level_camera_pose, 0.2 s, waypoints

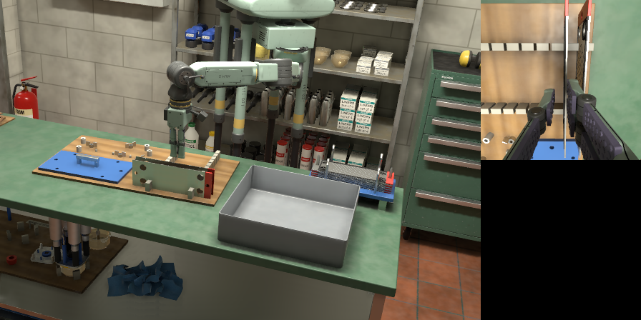R -138 729 1629, 1 100 1, -24 1 -97, 15. Base. Camera 870, 3 42 91, 100 -7 0
R465682657501600501476501403015 B500500500

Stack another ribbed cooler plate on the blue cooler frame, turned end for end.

R462683657500600500476500403015
